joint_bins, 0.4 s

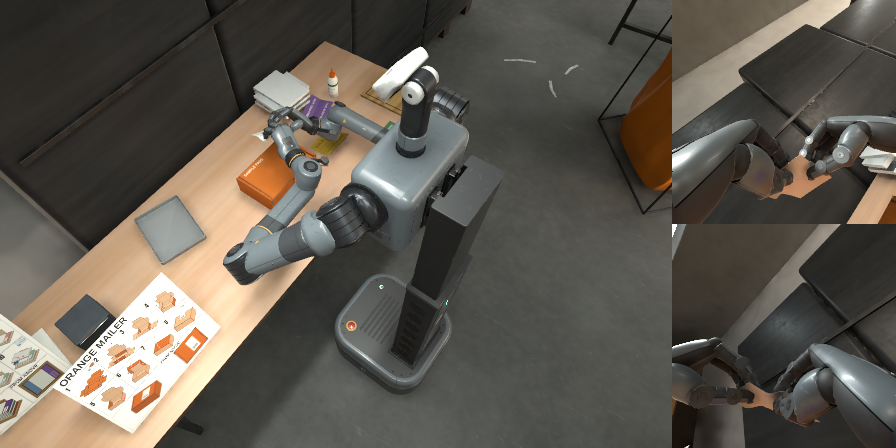R joints 7 10 -2 89 134 -50 -60, 576 -46 1119, 21 98 3, 64 -16 75, 3, tips 16 37 123, 24 56 125, 6 59 125, -13 52 121. L joints 42 48 -79 116 -50 -65 95, 543 -11 1141, 83 -12 -55, -50 31 -81, 0, tips 16 -42 123, 24 -53 124, 6 -54 124, -13 -48 121. Torso joints 808. Base. Camera -260 629 2237, 34 -39 -86, -79 -61 -4

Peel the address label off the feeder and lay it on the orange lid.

128 128 128 128 128 128 128 71 129 119 128 128 132 127 128 131 128 127 134 128 128 128 128 128 128 128 128 1 128 128 128 128 128 128 128 128 128 128 128 128 128 128 128 128
